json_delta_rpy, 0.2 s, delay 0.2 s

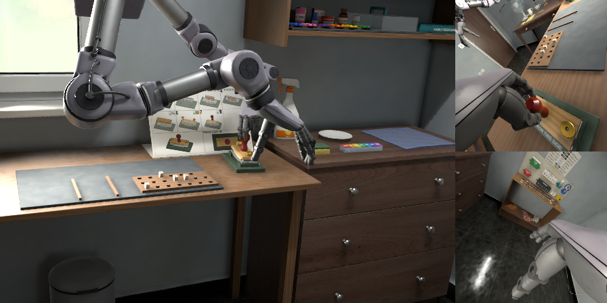R 384 -348 1072, 0 0 -100, 100 0 0, 96, tips 15 -12 123, 26 105 124, 5 106 125, -16 106 122, -40 102 103. L 450 407 915, 0 0 -100, 42 91 0, 32, tips 15 -23 124, 23 -70 125, 5 -70 125, -12 -42 56, -28 -40 51. Base. Camera 81 -1423 1413, 16 94 -29, 99 -15 6

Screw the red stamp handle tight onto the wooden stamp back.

{"left": {"position": {"x": -0.6, "y": 0.0, "z": -0.8}, "rotation": {"roll": 0.2, "pitch": 0.1, "yaw": 21.5}, "grip": 0.37, "thumb": {"thumb_x": -0.2, "thumb_y": 1.9, "thumb_z": 0.2}, "index": {"index_x": 0.1, "index_y": -1.4, "index_z": 0.3}, "middle": {"middle_x": 0.0, "middle_y": -1.0, "middle_z": 0.3}}}
